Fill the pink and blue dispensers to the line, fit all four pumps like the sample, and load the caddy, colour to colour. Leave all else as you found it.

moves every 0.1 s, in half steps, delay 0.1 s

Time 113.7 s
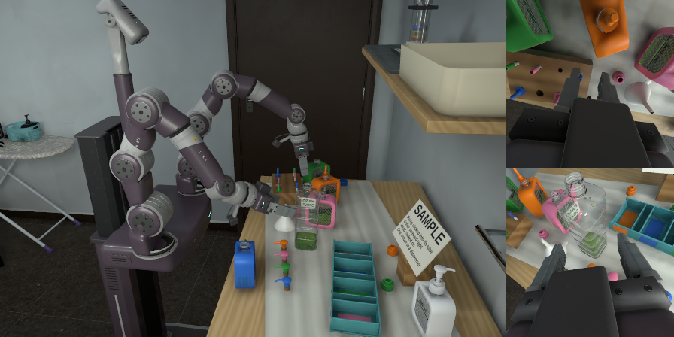C524 R522642502577550540546500411080e434560485 L546653584517599500497501400030e474565582

hold
L511494472500500498514
L521486444502502496500
L530478423506506494500
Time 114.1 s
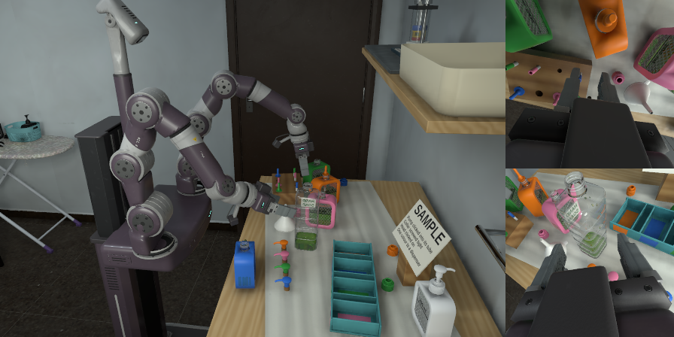C524 R522642502577550540546500411080e434560485 L547652582517598500497501400032e474565581

L534472413508508492500
L540470407510512488500
L544472405510516486500
L546476405510520484500
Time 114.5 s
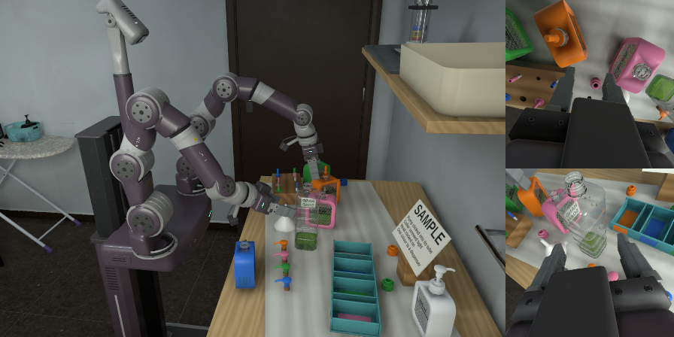C524 R522642502577550540546500411080e434560485 L554647565523597505491507401044e477567573

L548482405508524482500
L550488407506528482500
L552496411502532482500
L552504417498534484500
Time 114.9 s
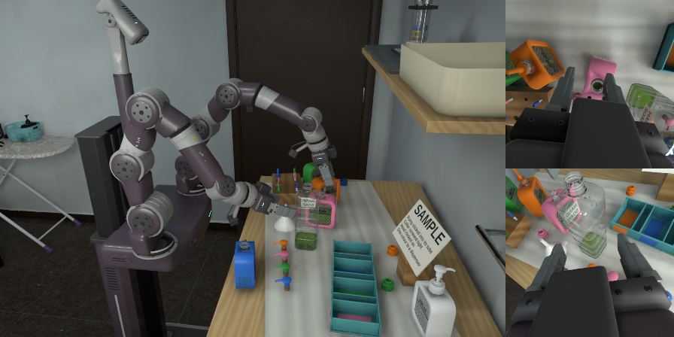C524 R522642502577550540546500411080e434560485 L564644545535594507476516404044e482570564

L550512423494536484500
L550522429492536484500
L551532435490536486500
L555544439488532484500
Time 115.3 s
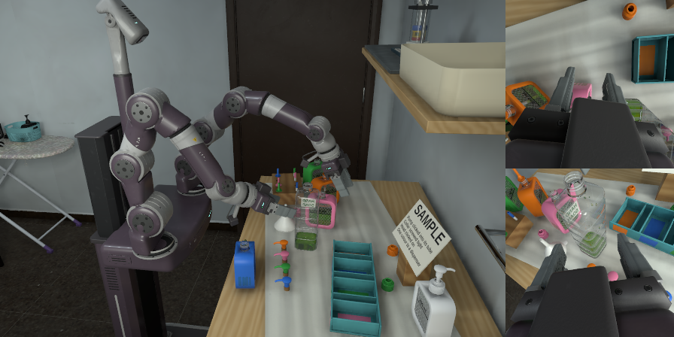C524 R522642502577550540546500411080e434560485 L575647528544589495455517412044e488576559

L561556443486526482500
L561562449486518480500
L557564457486510480500
L549558465484506482500
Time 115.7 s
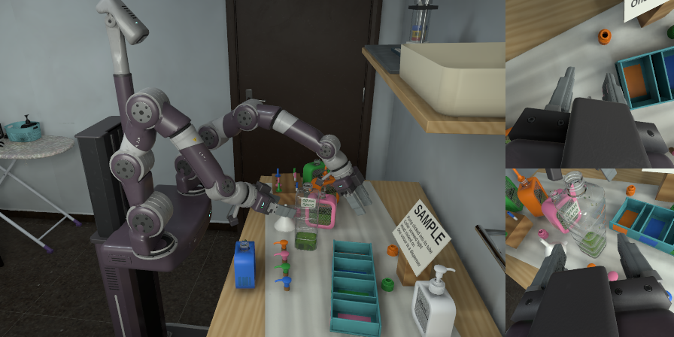C524 R522642502577550540546500411080e434560485 L587658515551583479441516421044e497587555

L541550471480506486500
L533538477476508489500
L524530483476510493500
L520522486476512497500
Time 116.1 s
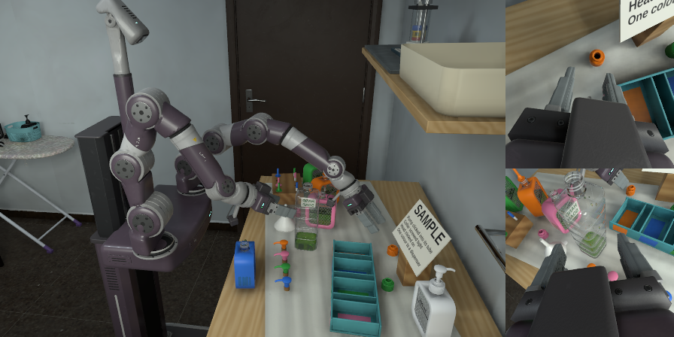C524 R522642502577550540546500411080e434560485 L595669508557575466439511422044e503597553

L514518488478512500500
L508508494484508500500
hold
hold
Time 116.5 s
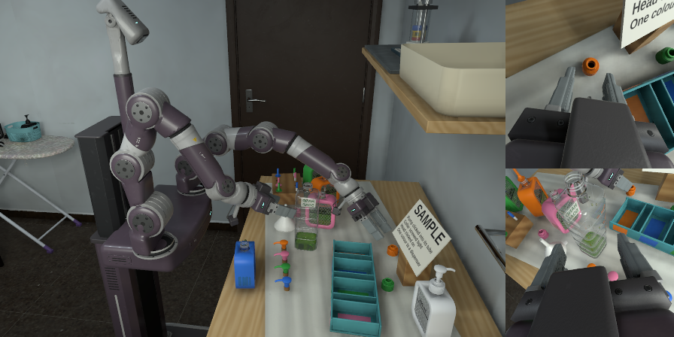C524 R522642502577550540546500411080e434560485 L598673505554569452433500425044e507605556

hold
hold
hold
L500500502
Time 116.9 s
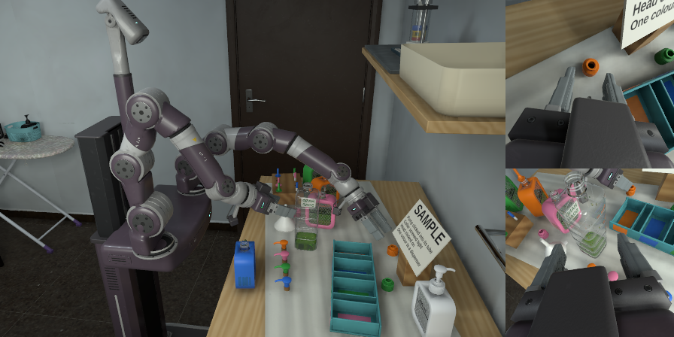C524 R522642502577550540546500411080e434560485 L598673505554568451433500426044e507605556

hold
hold
hold
L510512486
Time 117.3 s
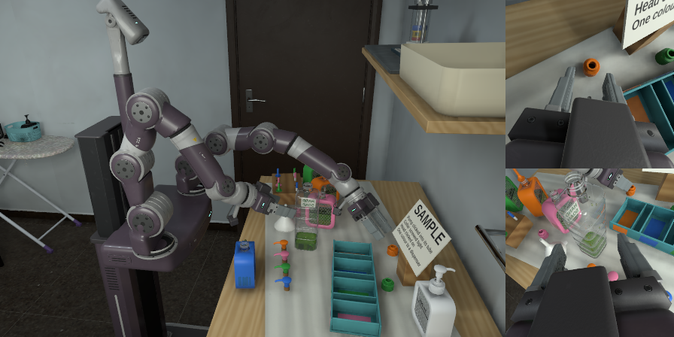C524 R522642502577550540546500411080e434560485 L599673505554568451433500425044e507606556

L523528470
L529536469
L527530475
L520522482
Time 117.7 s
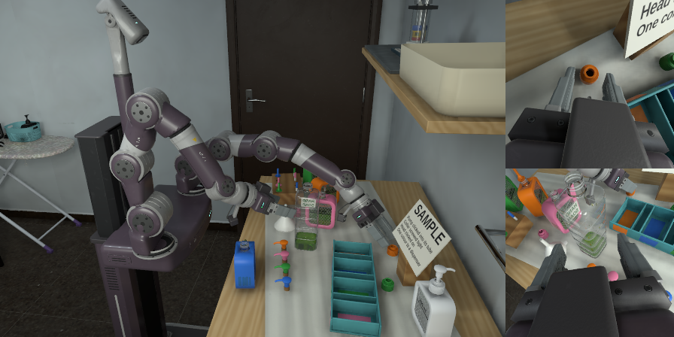C524 R522643502577550540546500411080e434560485 L603678500554569451433500426044e511614553

L512516488
L506508492
L504504496
L502500498
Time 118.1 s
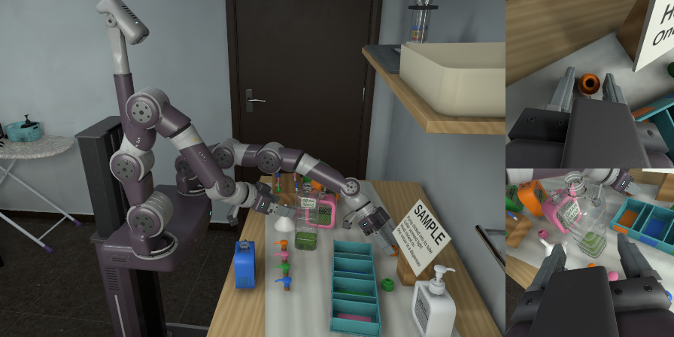C524 R522642502577550540546500411080e434560485 L606682497554568451433500426044e513622551

hold
hold
L496498502500500500460
L498498502500500500460
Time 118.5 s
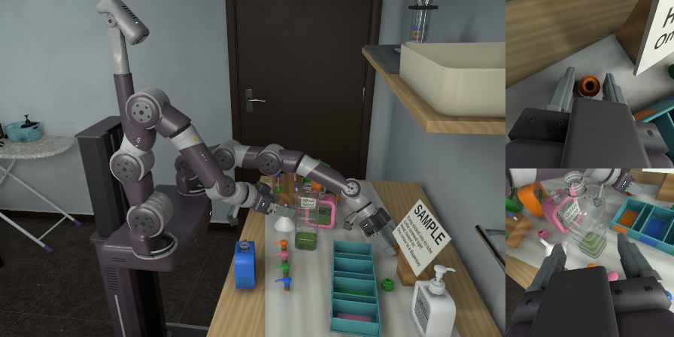C524 R522642502577550540546500411080e434560485 L606682497554568451433500426044e513623551

L498498502500500500461
hold
hold
hold
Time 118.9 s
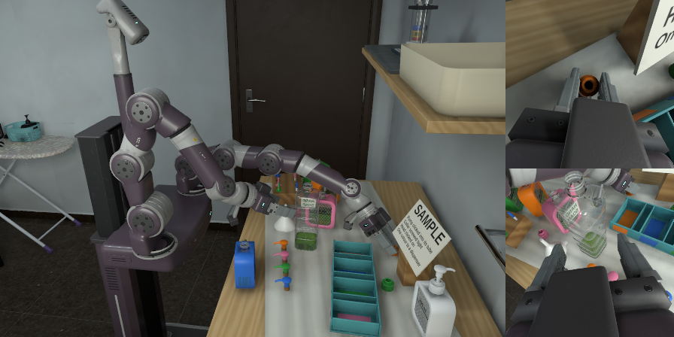C524 R522642502577550540546500411080e434560485 L606682497554568451433500426031e513623551

L488480508
L478462518
L469448525
L467448525500500500500
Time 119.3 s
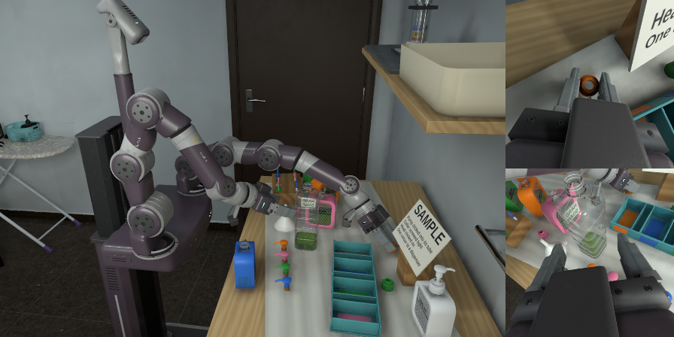C524 R522643502577550540546500411080e434560485 L605679498555568451433500425031e512617552

L484450514
L502456500
L508474496
L502490498
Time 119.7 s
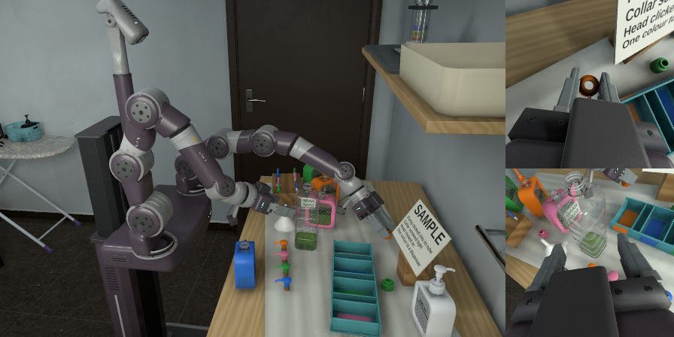C524 R522642502577550540546500411080e434560485 L602669501555568451433500425031e509607554

hold
hold
hold
hold
